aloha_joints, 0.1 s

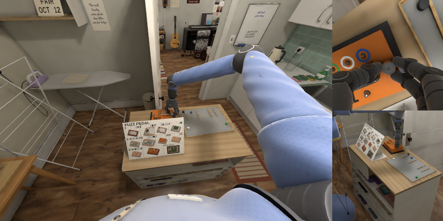R joints 92 25 -122 87 -59 3 -83, 819 -155 81, 0 0 -100, -57 -82 0, 16, tips 0 -21 175, 15 18 177, -15 17 177. Torso joints 868. Base. Camera 137 -15 864, 68 -9 -73, -13 -99 0
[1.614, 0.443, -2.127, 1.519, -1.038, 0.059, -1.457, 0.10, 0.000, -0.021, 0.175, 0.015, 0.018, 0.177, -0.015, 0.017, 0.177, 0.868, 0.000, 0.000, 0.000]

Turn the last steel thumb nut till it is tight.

[1.573, 0.464, -2.052, 1.507, -1.094, 0.027, -1.100, 0.00, 0.000, -0.001, 0.167, 0.015, 0.003, 0.171, -0.015, 0.001, 0.171, 0.868, 0.000, 0.000, 0.000]
